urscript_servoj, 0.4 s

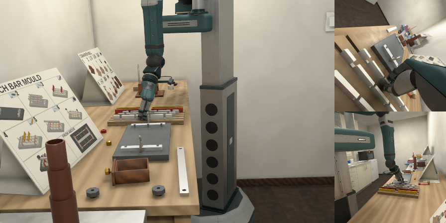R joints -90 73 107 -40 -27, 64 497 37, 27 11 -96, -36 93 0, 1, tips 15 40 124, 21 55 126, 4 56 125. Torso joints 869. Base. Camera -620 1662 412, 43 -87 -26, -90 -43 -5
servoj([-1.5655, 1.2777, 1.8635, -0.7064, -0.4712])
rq_move(253)
set_thumb([0.015, 0.040, 0.124])
set_index([0.021, 0.055, 0.126])
set_middle([0.004, 0.056, 0.125])
set_torso([0.869])
set_base([0.000, 0.000, 0.0000])

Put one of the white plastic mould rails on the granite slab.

servoj([-1.5658, 1.2684, 1.8695, -0.7004, -0.4719])
rq_move(255)
set_thumb([0.017, 0.060, 0.116])
set_index([0.020, 0.041, 0.120])
set_middle([0.005, 0.048, 0.121])
set_base([0.000, 0.000, -0.0002])
